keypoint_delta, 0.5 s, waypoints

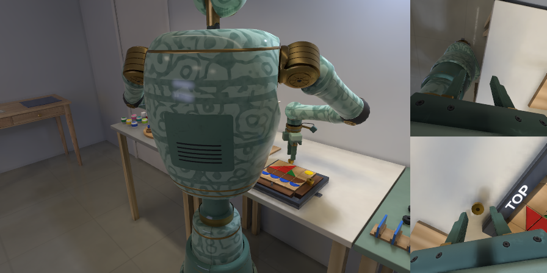R 379 578 1136, 0 100 0, -1 0 -100, 45. L -38 542 1092, 0 100 1, 77 -1 64, 49. Base. Camera 628, -2 38 92, 100 4 0

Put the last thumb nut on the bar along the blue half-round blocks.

R500526502 L500500500503500503497500497 B500500500
